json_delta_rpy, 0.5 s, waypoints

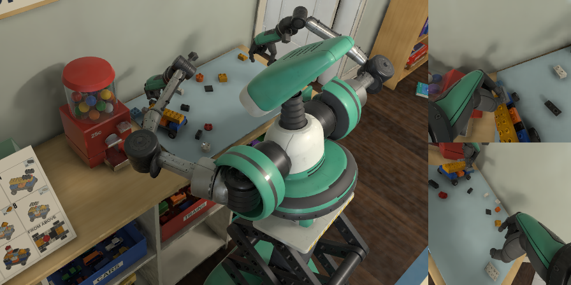R 431 -341 176, -2 -1 -100, 93 37 -2, 29, tips 15 16 124, 15 77 125, 7 43 74, -10 40 66, -21 39 59. L 606 11 94, 1 0 -100, -97 -26 -1, 0, tips 11 -43 122, 17 -49 125, 6 -44 65, -10 -42 58, -22 -41 53. Base. Camera -280 829 1140, 42 -55 -72, -75 -66 6

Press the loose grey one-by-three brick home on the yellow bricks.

{"right": {"position": {"x": 0.6, "y": 0.2, "z": 0.4}, "grip": 0.31, "thumb": {"thumb_x": 0.2, "thumb_y": -0.3, "thumb_z": 0.0}, "middle": {"middle_x": 0.0, "middle_y": 0.6, "middle_z": -0.7}, "ring": {"ring_x": 0.0, "ring_y": -0.3, "ring_z": -0.6}, "little": {"little_x": 0.2, "little_y": -0.1, "little_z": -0.8}}, "left": {"position": {"x": 0.1, "y": 0.8, "z": -7.4}, "rotation": {"roll": 0.2, "pitch": 0.2, "yaw": 0.0}, "thumb": {"thumb_x": 9.1, "thumb_y": -33.0, "thumb_z": -18.0}, "index": {"index_x": 7.9, "index_y": 33.4, "index_z": -21.6}, "middle": {"middle_x": 0.0, "middle_y": -1.0, "middle_z": -2.2}, "ring": {"ring_x": -1.0, "ring_y": -1.1, "ring_z": -1.3}, "little": {"little_x": -0.2, "little_y": -0.5, "little_z": -1.8}}, "base": {"forward": -0.1, "left": -0.1, "turn_left": 0.0}}
